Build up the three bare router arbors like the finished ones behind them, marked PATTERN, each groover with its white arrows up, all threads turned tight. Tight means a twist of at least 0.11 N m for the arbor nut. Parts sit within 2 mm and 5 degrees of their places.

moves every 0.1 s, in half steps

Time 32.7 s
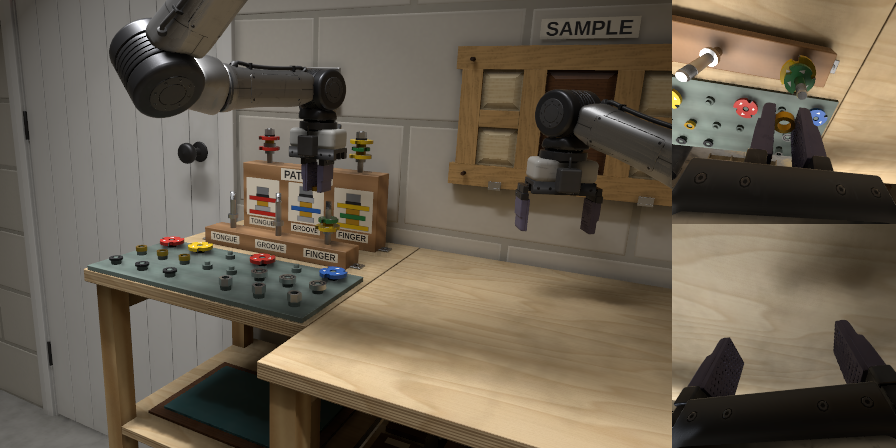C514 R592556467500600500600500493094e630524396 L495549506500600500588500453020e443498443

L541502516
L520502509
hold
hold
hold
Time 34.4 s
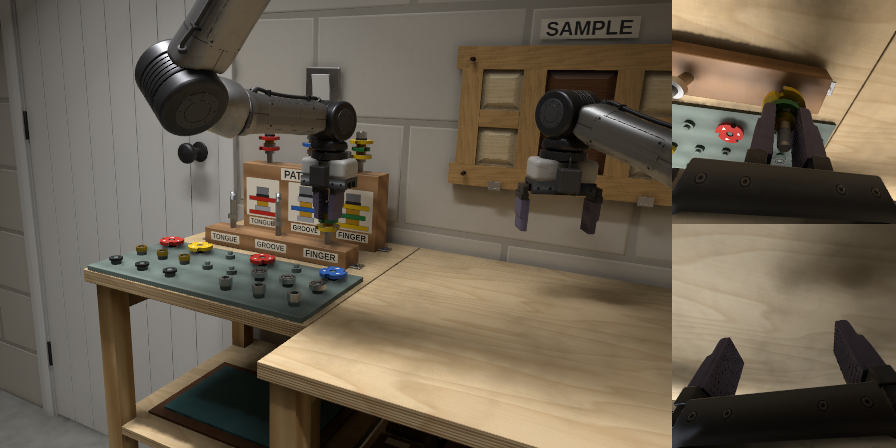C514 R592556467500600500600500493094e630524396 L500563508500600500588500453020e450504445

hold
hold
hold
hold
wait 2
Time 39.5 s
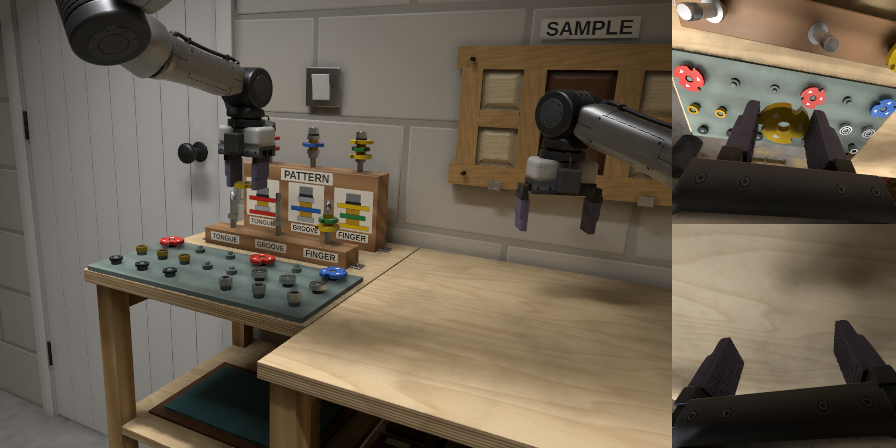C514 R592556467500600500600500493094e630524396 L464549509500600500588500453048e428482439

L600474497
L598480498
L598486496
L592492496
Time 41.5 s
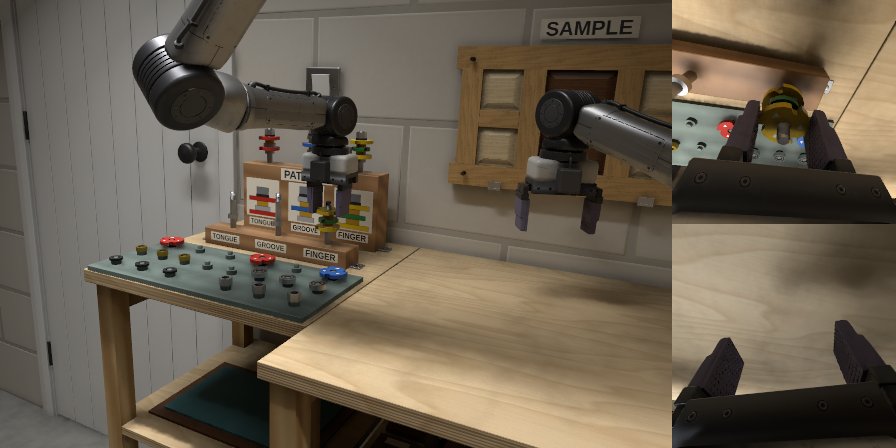C514 R592556467500600500600500493094e630524396 L501561508500600500588500453048e449502446

hold
hold
hold
hold
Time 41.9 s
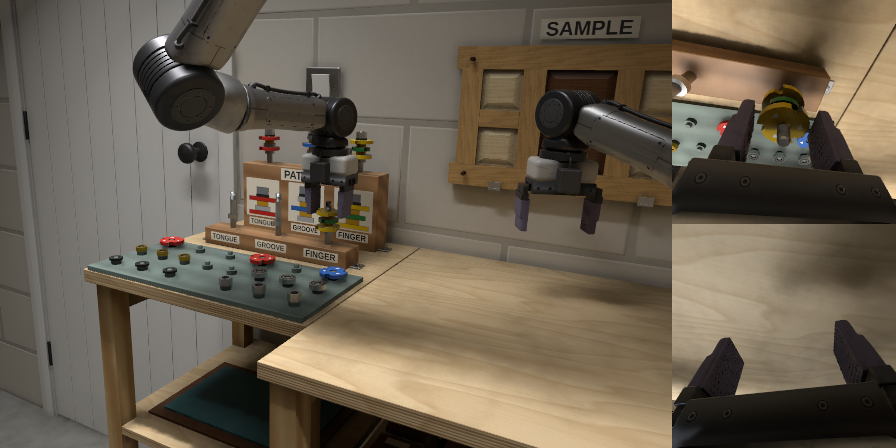C514 R592556467500600500600500493094e630524396 L501561508500600500588500453058e449503446

hold
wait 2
L493486488
L483472471
L468470449
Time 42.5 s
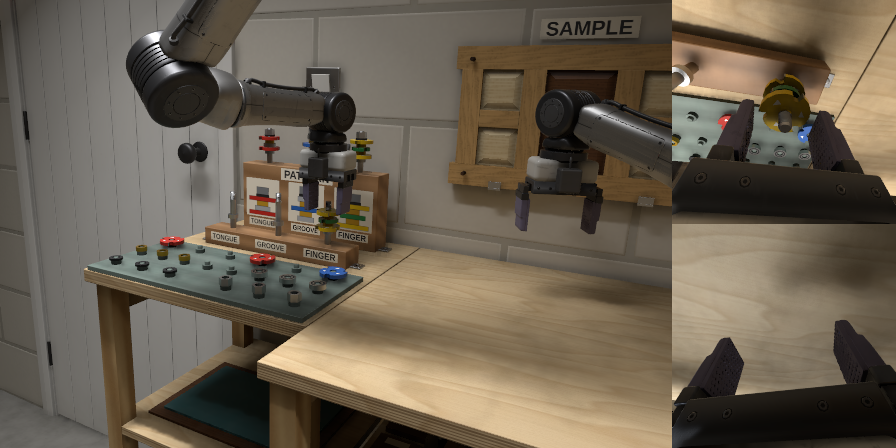C514 R593556467500600500600500493094e630524396 L500559506500600500588500453058e446501444

L453478436500500500477
L435494441
L420512454
L412524462
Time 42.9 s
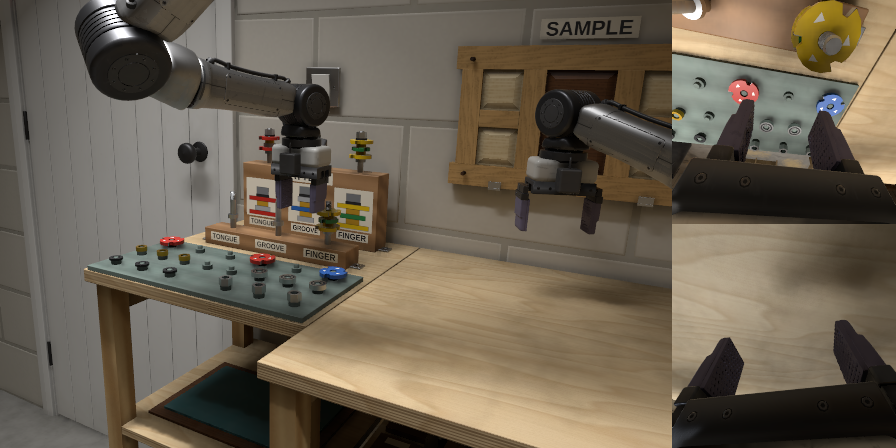C514 R592556467500600500600500493094e630524396 L486557493500600500588500453057e433491434

L410528466
L410528468
L410530468e469454469
L413530470
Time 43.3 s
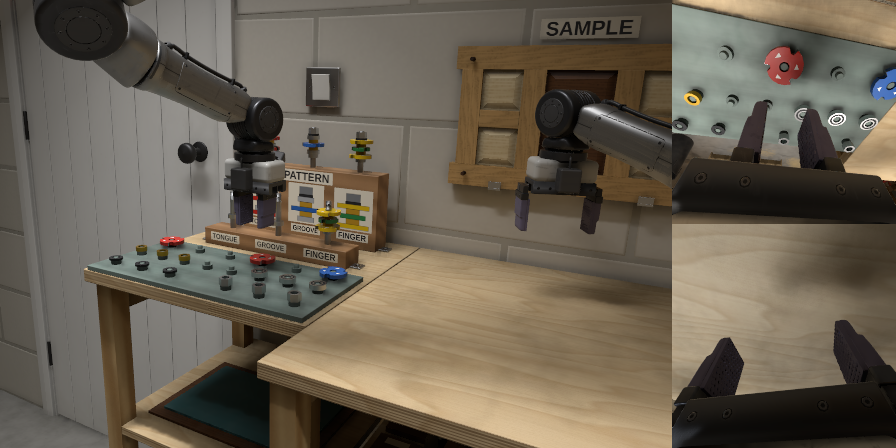C514 R592556467500600500600500493094e630524396 L466563486500600500588500453035e424480426

L413532470
L413534472
L415534470
L419534472
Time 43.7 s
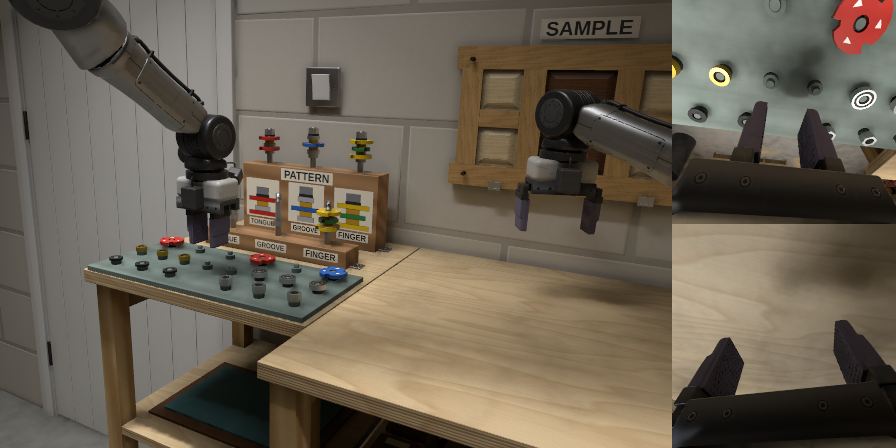C514 R592556467500600500600500493094e630524396 L450570480500600500588500453035e420472423

L425532475
L443526481
L463520486
L482510491
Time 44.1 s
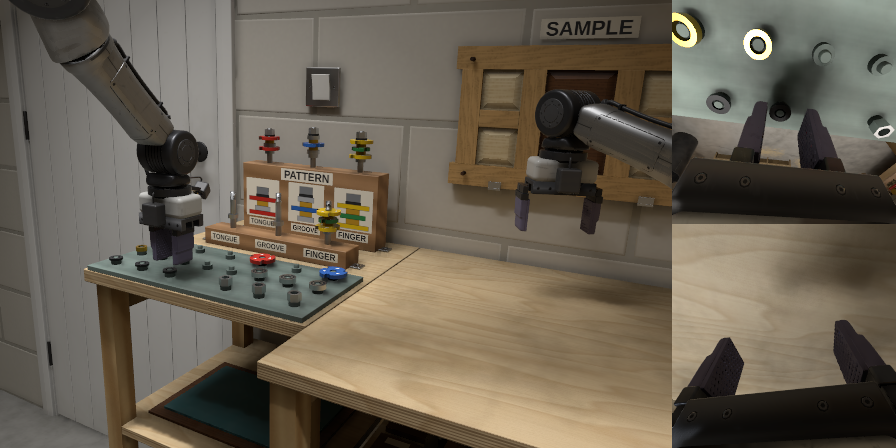C514 R592556467500600500600500493094e630524396 L434576475500600500588500453035e419470422

hold
hold
hold
L502514502
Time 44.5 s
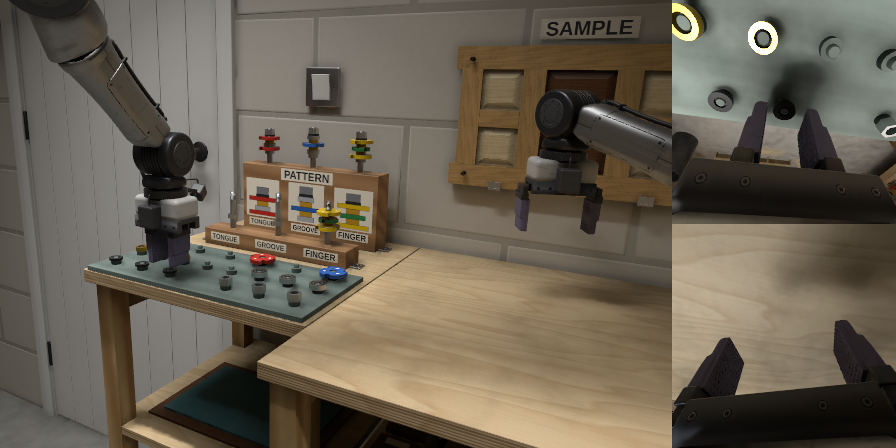C514 R592556467500600500600500493094e630524396 L434577474500600500588500453035e419470421

L502528502500500500494
L502524500
L498510498
L498502500
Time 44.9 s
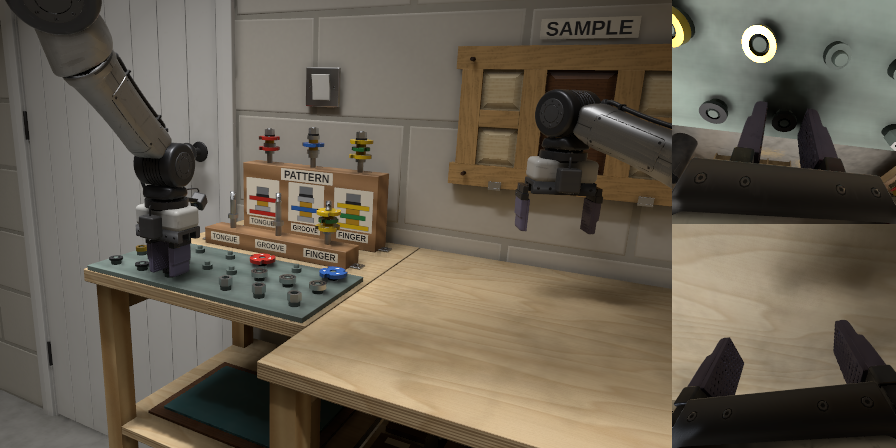C514 R592556467500600500600500493094e630524396 L434581474500600500588500453032e421474421

hold
L500500500500500500487
hold
L500500500
hold
L500500500500500500491
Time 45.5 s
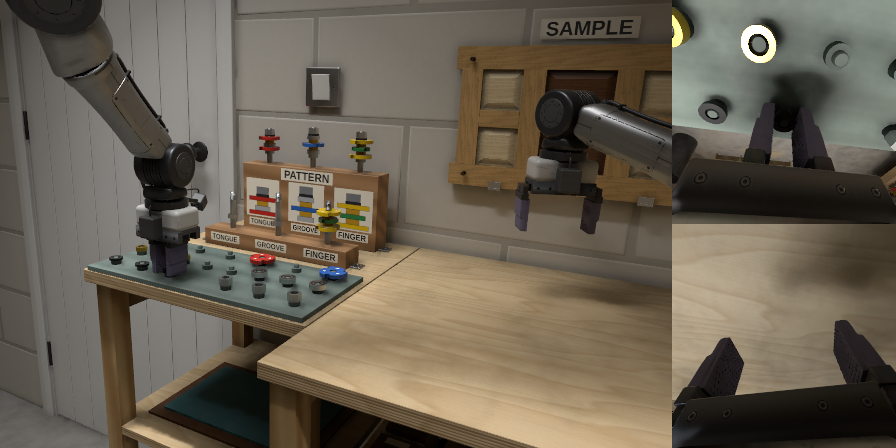C514 R592556467500600500600500493094e630524396 L434581474500600500588500453022e421474421

hold
hold
L502482502
L506460504
L516438509
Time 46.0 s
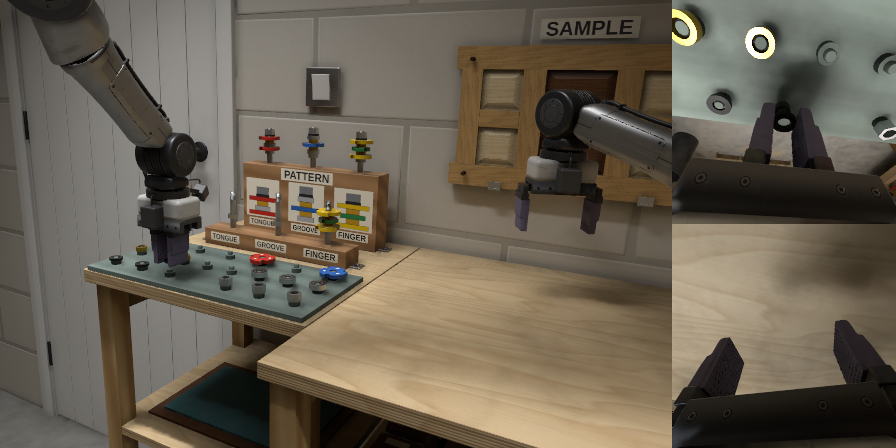C514 R592556467500600500600500493094e630524396 L434577475500600500588500453021e420470421

L533426517
L553424528
L570432535
L584444540
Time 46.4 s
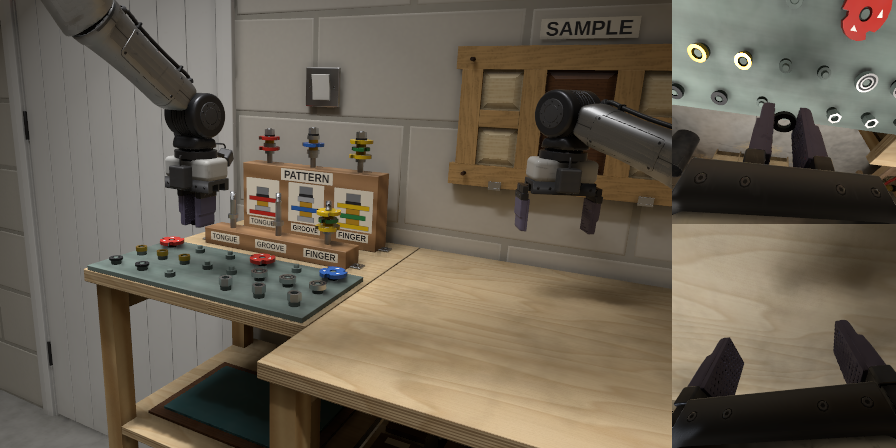C514 R592556467500600500600500493094e630524396 L447559481500600500588500453021e416462425

L590452544
L592462546
L592470548
L596478548
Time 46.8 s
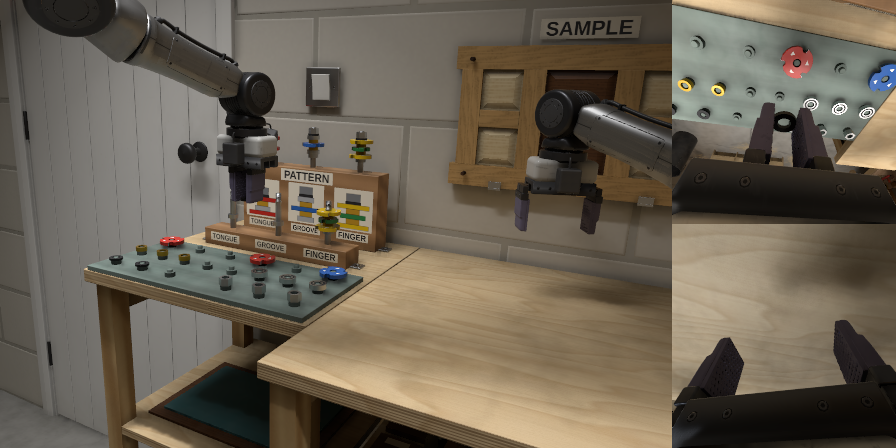C514 R592556467500600500600500493094e630524396 L467552491500600500588500453021e421474429

L598484548
L598488548
L596492548
L590496546
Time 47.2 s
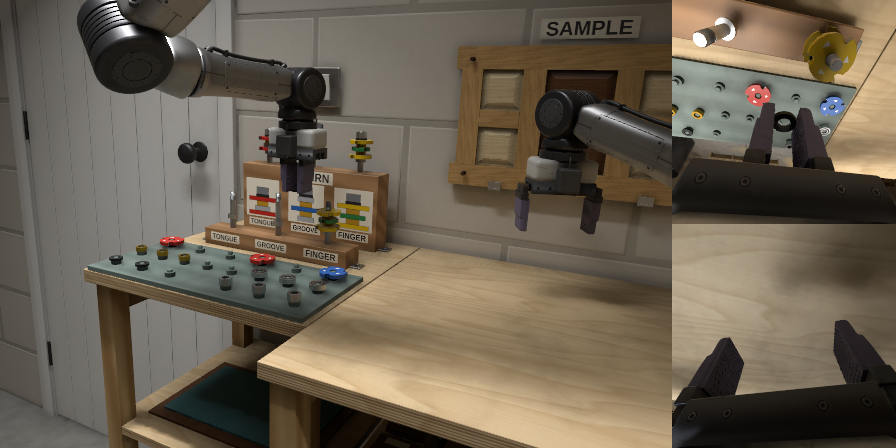C514 R592556467500600500600500493094e630524396 L489549502500600500588500453021e434490439

L580498540
L561500531
L541500520
L520500509
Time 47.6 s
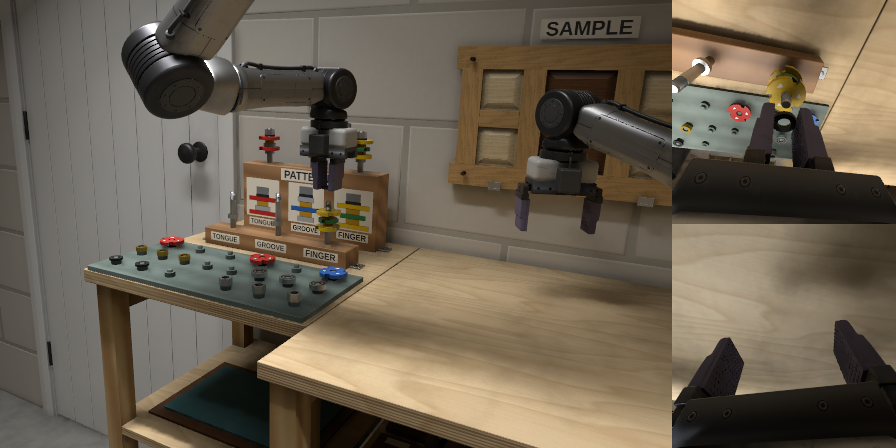C514 R592556467500600500600500493094e630524396 L500549508500600500588500453021e445499447

hold
hold
hold
L500518500
L500534500
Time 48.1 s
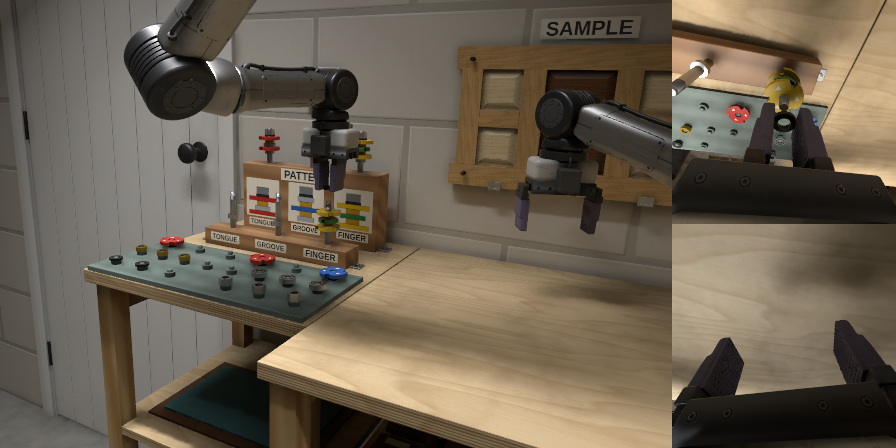C514 R592556467500600500600500493094e630524396 L501550508500600500588500453021e446499448

L500534500
L500528500
L500524500
L500524498
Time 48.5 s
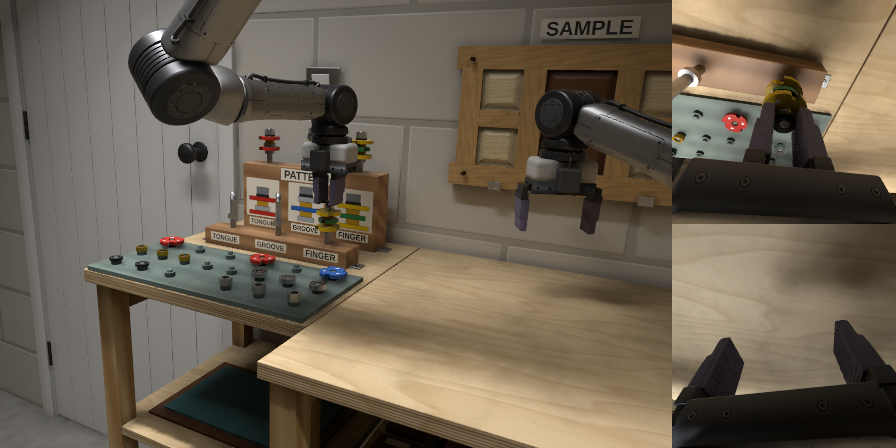C514 R592556467500600500600500493094e630524396 L501556508500600500588500453022e447501447

L500516500
L500510500500500500513
L500504500
hold
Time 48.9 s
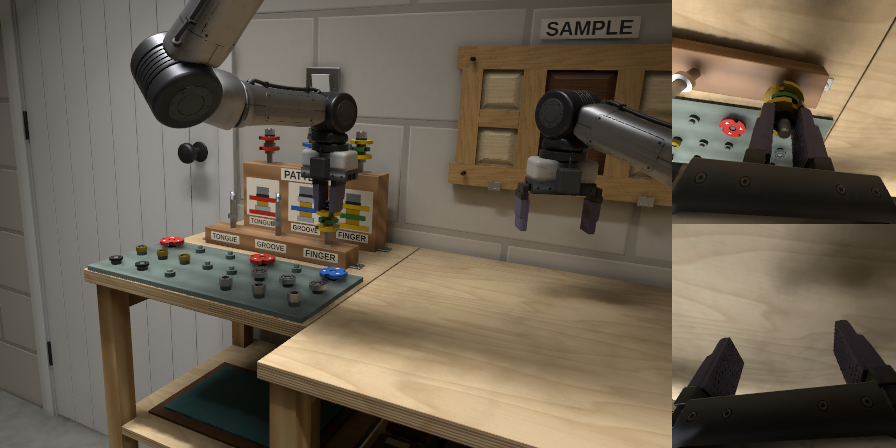C514 R592556467500600500600500493094e630524396 L501559508500600500588500453022e448502446

hold
hold
hold
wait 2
L496490490
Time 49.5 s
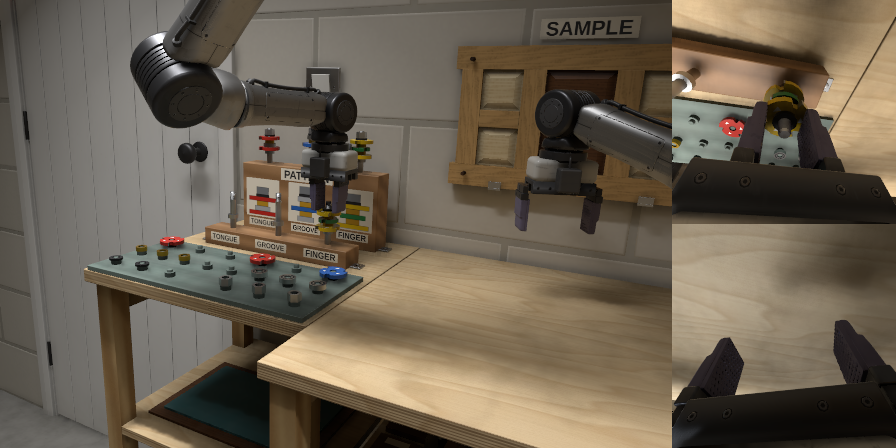C514 R592556467500600500600500493094e630524396 L501559508500600500588500453034e448502446

L489478480
L478470465
L474472449500498500497
L475486437500484500500
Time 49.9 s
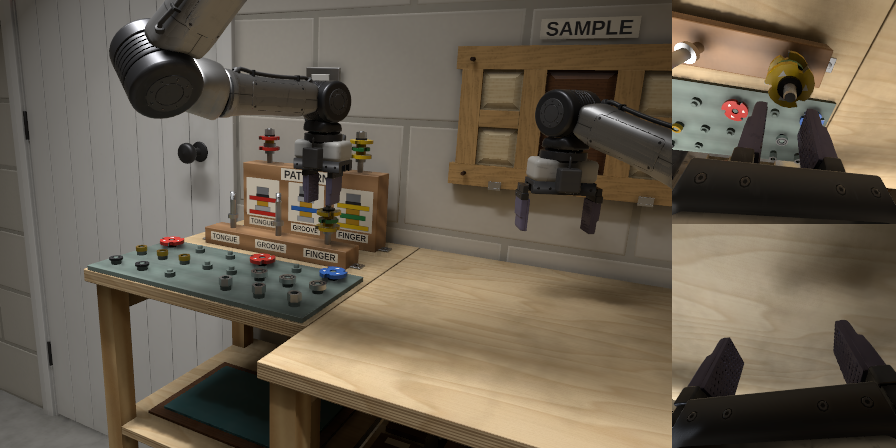C514 R592556467500600500600500493094e630524396 L497554501500600500589500454035e441498441

L479502433500472500500
L485514431500466500500
L489520428498464500500
L491524430498464500500
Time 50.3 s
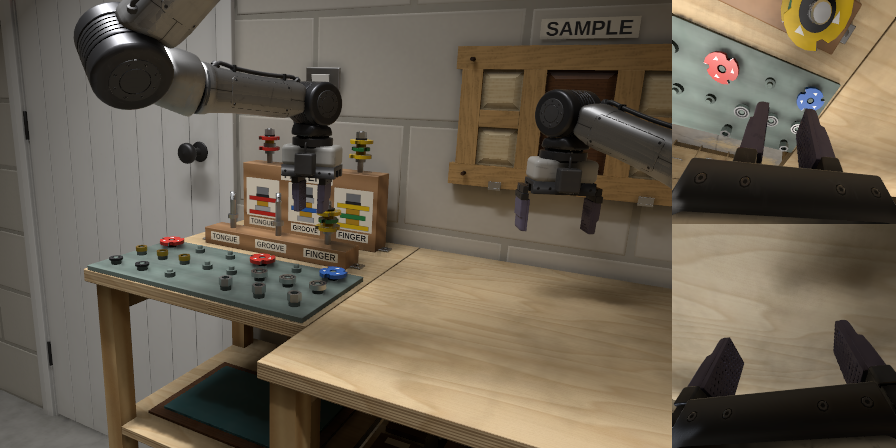C514 R592556467500600500600500493094e630524396 L493556485500600500597500476032e436495429

L493526432500466500500
L493528432500466500500
L495530430500464500500
L495532432500464500500
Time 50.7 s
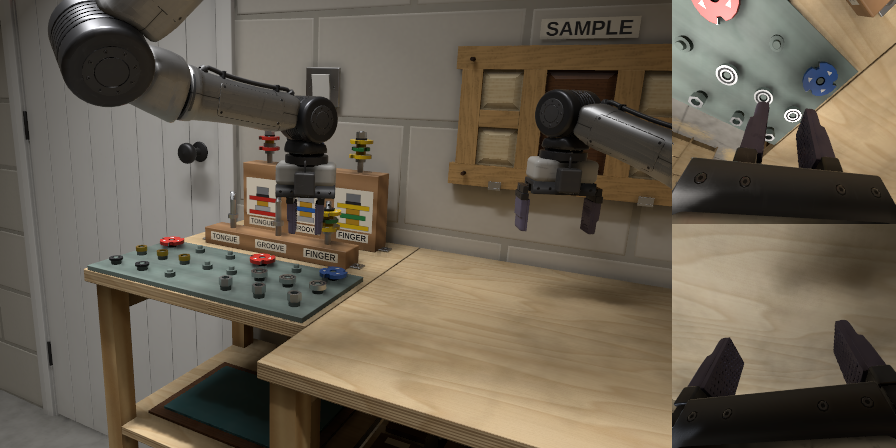C514 R592556467500600500600500493094e630524396 L492561472500600500600500499032e435494416

L495532432500466500500
L493532434500466500500
L493532434500464500500
L495532438500464500500
